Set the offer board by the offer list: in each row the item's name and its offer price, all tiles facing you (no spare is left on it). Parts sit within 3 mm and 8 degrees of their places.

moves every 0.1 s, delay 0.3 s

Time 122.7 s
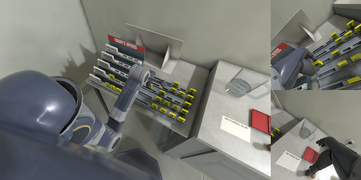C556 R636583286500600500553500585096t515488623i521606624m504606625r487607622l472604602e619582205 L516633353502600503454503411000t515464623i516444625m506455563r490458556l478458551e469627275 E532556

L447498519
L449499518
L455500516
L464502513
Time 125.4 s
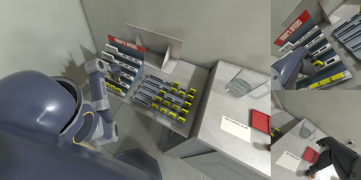C556 R636583286500600500553500585096t515488623i521606624m504606625r487607622l472604602e619582205 L471641370502600504455505411000t515464623i516444625m506455563r490457556l478458551e468627279 E532556

L499501499
hold
hold
Lt501493498i501508497
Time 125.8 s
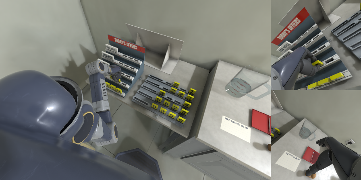C556 R636583286500600500553500585096t515488623i521606624m504606625r487607622l472604602e619582205 L471642370502600505455505411000t515464623i516444625m506455563r490457556l478458551e468627279 E532556

L499499500t500498499i500503499
Lt500501500i500499500
L499497499t500502500i500498500
L499490499t500503500i500497500
L500482499t500504500i499496500
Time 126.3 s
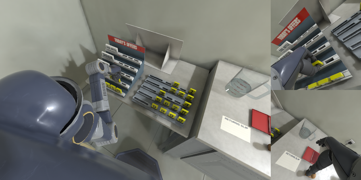C556 R636583286500600500553500585096t515488623i521606624m504606625r487607622l472604602e619582205 L471642370502600505455505411001t515465624i516443625m506455563r490457556l478458551e468627279 E532556

L503474497i499495500m500500502r500501501l500501501
L507469493i499496500r500501502
L520473484t500501501m500501507r500502506l501502505
L532482474t500501501i500498500m500503506r500501504l501501504
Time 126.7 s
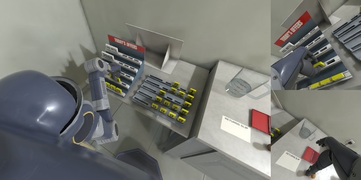C556 R636583286500600500553500585096t515488623i521606624m504606625r487607622l472604602e619582205 L472635370502600505455505411007t515469624i516438625m506455563r490457556l478458551e469626282 E532556

L538494468i500499500m500501506l501501506
L540502467t500501500m500500505r500502503
L541506467499501500500r500502503l501501503
L540507467r500501503l500500502
